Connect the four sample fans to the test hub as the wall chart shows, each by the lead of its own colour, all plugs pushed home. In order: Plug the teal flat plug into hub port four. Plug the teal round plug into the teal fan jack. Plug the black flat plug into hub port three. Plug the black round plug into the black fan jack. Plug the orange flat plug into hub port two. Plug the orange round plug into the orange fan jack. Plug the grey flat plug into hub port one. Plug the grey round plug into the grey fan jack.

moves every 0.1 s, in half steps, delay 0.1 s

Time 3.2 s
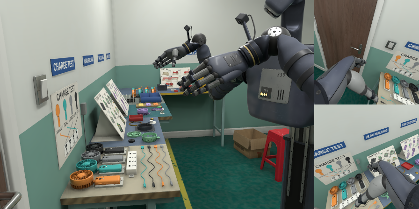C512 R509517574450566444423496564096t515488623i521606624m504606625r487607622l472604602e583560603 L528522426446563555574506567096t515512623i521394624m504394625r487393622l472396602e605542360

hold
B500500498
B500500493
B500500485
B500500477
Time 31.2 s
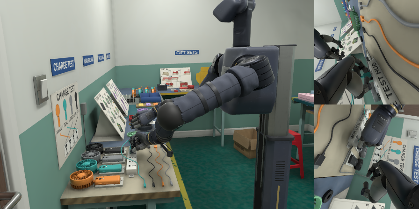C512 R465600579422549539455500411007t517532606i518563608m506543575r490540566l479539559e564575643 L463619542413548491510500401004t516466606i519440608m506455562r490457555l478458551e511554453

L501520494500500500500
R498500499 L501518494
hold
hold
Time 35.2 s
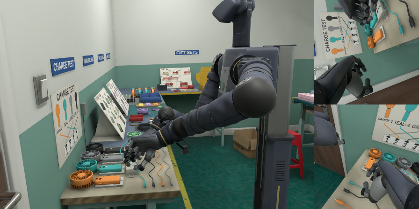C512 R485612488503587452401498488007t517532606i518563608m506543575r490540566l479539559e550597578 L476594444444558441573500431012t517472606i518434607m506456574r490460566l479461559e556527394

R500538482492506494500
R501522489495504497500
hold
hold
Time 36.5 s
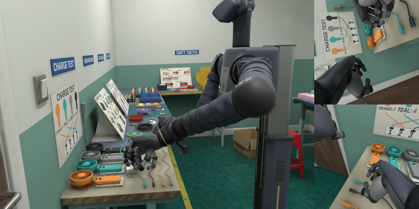C512 R485618485504585448400500492007t517532606i518563608m506543575r490540566l479539559e552597577 L476594444444558441573500431012t517472606i518434607m506456574r490460566l479461559e556527394

R500518478501500489500e465484499
R496528467501498485500e453476491
R497532461500498482500e452472483
R498532468500500487500e460474487
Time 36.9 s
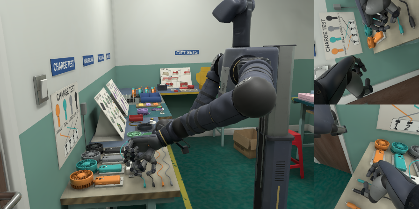C512 R485623478514584448401510491007t517532606i518563608m506543575r490540566l479539559e543592575 L476594444444558441573500431012t517472606i518434607m506456574r490460566l479461559e556527394

R497528483502500492500e470480497
R499520493e481486502
R500514500e488492507
R497508501498500504500e491494509
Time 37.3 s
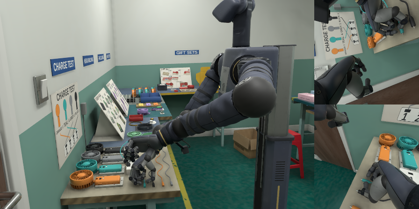C512 R485628475517584448401514491007t517532606i518563608m506543575r490540566l479539559e538589575 L476594444444558441573500431012t517472606i518434607m506456574r490460566l479461559e556527394

R491504500497500510500e491496509
R489502499498502513500e492496507
R491504500500502513500e495498506
R491504500498500513500e500500504
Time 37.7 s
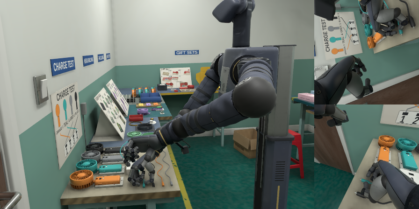C512 R483629475510584447401507492007t517532606i518563608m506543575r490540566l479539559e536588577 L476594444444558441573500431012t517472606i518434607m506456574r490460566l479461559e556527394

R496506500499498511500
R500504500499500506500
R500502500
hold
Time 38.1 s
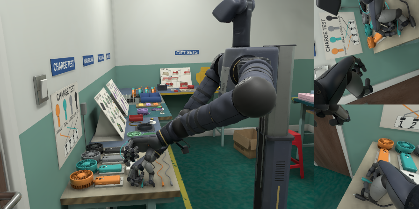C512 R482630475505585447400500491006t517532606i518563608m506543575r490540566l479539559e537589577 L476594444444558441573500431012t517472606i518434607m506456574r490460566l479461559e556527394

hold
hold
Rt500505500i500495500
hold
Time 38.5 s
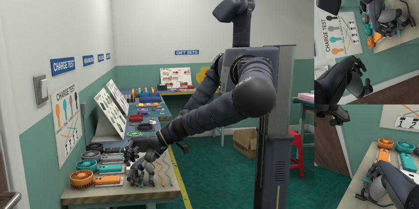C512 R482630475505585447400500491006t517532606i518562608m506543575r490540566l479539559e537589577 L476594444444558441573500431012t517472606i518434607m506456574r490460566l479461559e556527394

hold
Ri501495500
Ri501495500
Rt500497500i500499500
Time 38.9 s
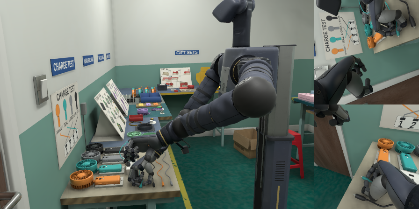C512 R482630475505585447400500491000t518536606i519557608m506543574r490540566l479539559e537589577 L476594444444558441573500431012t517472606i518434607m506456574r490460566l479461559e556527394

Rt501506496i501493495m500500498r500500499l500500499
Rt502514491i503487490m500500497r500500497l501500497
R500500500t503519488i504483488m500500497
R500492500499498502500i504484489m500500497r500500497
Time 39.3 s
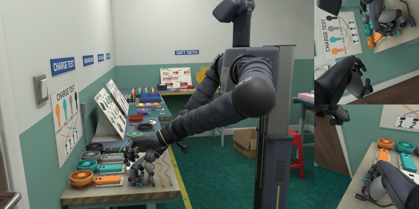C512 R482630475505585447400501491000t518536605i519556607m506543572r490540563l479539557e537589577 L476594444444558441573500431012t517472606i518434607m506456574r490460566l479461559e556527394

R499480502502498505500t502515491i503485491m500500497r500500497l501500498
R495458506505496513500t501511495i502489494m500500497l501500498
R490440511506490523500t501507497i502492496m500500497r500500497l500500498
R483430516510486534500t501508496m500500497r500500497l500500498e474482530
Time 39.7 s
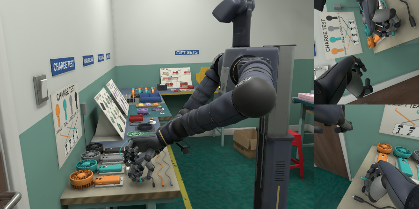C512 R480622477498586450401490487000t518537606i521555608m506543568r491540561l479539555e535588580 L476594444444558441573500431012t517472606i518434607m506456574r490460566l479461559e556527394

R476434522513482542500m500500497l500500498e472478535
R469446527515480547500m500500497r500501497l500501498e476480540
R467460531515482547500t501510495i500490494m500500497l500501498e482482542 L499500502
R466466532515482547500t501508496i500492495m500501498e485482544 L495502506
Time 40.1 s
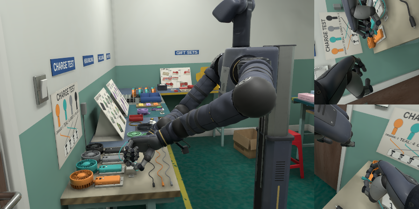C512 R473610483475587458413460471000t518537606i520555608m506543565r491541557l479540552e530583588 L476594444444558441573500431012t517472606i518434607m506456574r490460566l479461559e556527394

R465468534515480547500t502509495i501491494m500501498r499501499l500501499e487484545 L488504514498502499500
R465472534515480547500e491484545 L480506523497506501500
R464472533513480546500t502511494i502489493m500501499r499502499l500501499e493484541 L472506531498508504500
R464474533516480544500t502513492i502487491e492482539 L469508536498508504500
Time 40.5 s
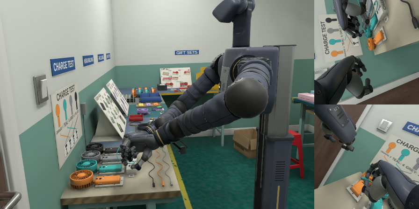C512 R464602490450578461437437454000t518537606i520555608m506544563r490542556l478541551e527579598 L471595449441556442570500429012t517472606i518434607m506456574r490460566l479461559e550528397

R464480533522482542500t502515491i502485490e485476535 L468508538498506504500
R464488532529484536500t502514492i503487491e475464528 L466508537498506504500
R465496530537486529500t502512494i503489493l500501500 L466508537497508501500
R464500527542486527500t501508496i502492495r500501499 L468506538497508501500
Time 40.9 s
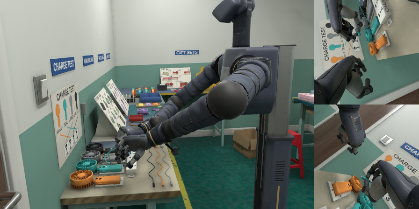C512 R456599497434569470463436433000t518537605i519555607m506545562r490543556l478542551e522571604 L464597457437554444567500425012t517472606i518434607m506456574r490460566l479461559e541530402

R464502527545488526500 L468508538498508504500
R466502528545488526500 L469508536498508504500
R464504532544488524500 L469508536498508504500
R464504532544488524500 L466508537498508504500
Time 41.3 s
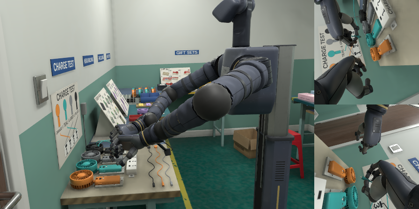C512 R448600504423562486482458411000t518537606i520555608m506545562r490543555l478542551e515559606 L457599465433552447562500422012t517472606i518434607m506456574r490460566l479461559e533533408

R465504530545488526500t501509495i501491494e470438494 L466508537498508504500e465504530
R467508526541490525500t501508496i500492495 L469508536496508503500
R471512524537490520500t501509495i500491494 L473506532497506501500
R480518519529492514500t501508496i499492495 L480504523499504502500
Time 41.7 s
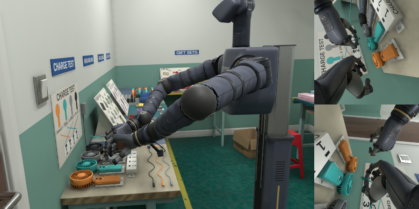C512 R440601511413549497495485401000t518537605i519555607m506545562r490543555l478542551e510548605 L449600473430550449558499418012t517472606i518434607m506456574r490460566l479461559e526534414

R488522512518496509500 L486502515499504502500
R496522505509498504500
R500518500
R501510498
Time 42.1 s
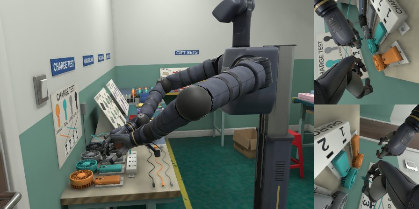C512 R438606513411545499498494400000t518537605i519555607m506545562r490543555l478542551e509549603 L448601475428549450556499417012t517472606i518434607m506456574r490460566l479461559e525534416

R500502500
hold
hold
R499510502
R499520502
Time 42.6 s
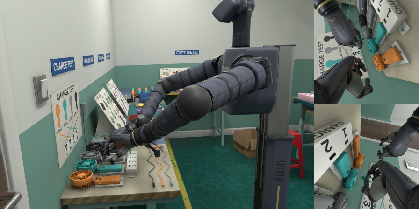C512 R438606513411545499498494400000t518537605i519555607m506545562r490543555l478542551e510550603 L448601475428549451556499417012t517472606i518434607m506456574r490460566l479461559e525534416

R497530501
R497534501500502500500
R498532499
R500528500e507520490
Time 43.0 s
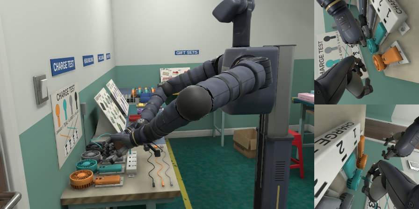C512 R437613513411546500497494400000t518537605i519555607m506545562r490543555l478542551e512556601 L448601475428549451556499417012t517472606i518434607m506456574r490460566l479461559e525534416

R500522500e505514494
R500516500e504512495
R502512501
R500508500
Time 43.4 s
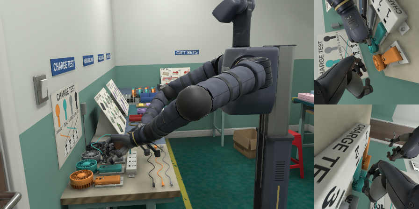C512 R437617513411546500496494400000t518537605i519555607m506545562r490543555l478542551e513558600 L448601475428549451556499417012t517472606i518434607m506456574r490460566l479461559e525535416

R500504500499500497500
R502504501500500496500
R505506498501500494500
R508506497501500489500t501509496i502491494
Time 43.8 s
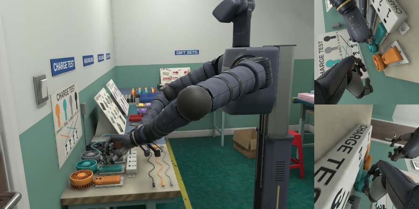C512 R437618513412547500496494400000t518537605i519555608m506545562r490543555l478542551e512558599 L448601475428549451556499417012t517472606i518434607m506456574r490460566l479461559e525534416

R511506496499500488500t502511494i503489492
R512506497499500488500t503513493i503487491
R510506498t503515491i503485489
R505508498t503517490i504483488
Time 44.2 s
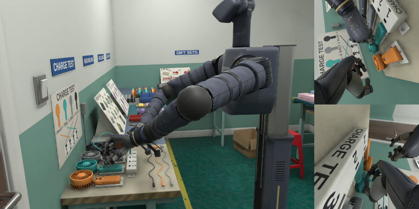C512 R439619512416554500495494400000t517537606i519556608m506545562r490543555l478542551e511555599 L448601475428549450556499417012t517472606i518434607m506456574r490460566l479461559e525534416

R505508498501498498500t504519488i505482486
hold
hold
hold
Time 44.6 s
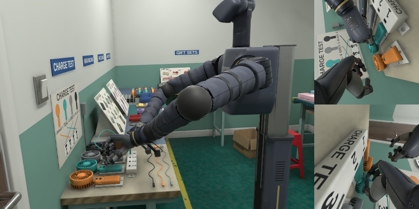C512 R439619512416554500496494400000t517537606i519556608m506545562r490543555l478542551e511555599 L448601475428549451556499417012t517472606i518434607m506456574r490460566l479461559e525535416

hold
R505510498
R504512500
R506516501
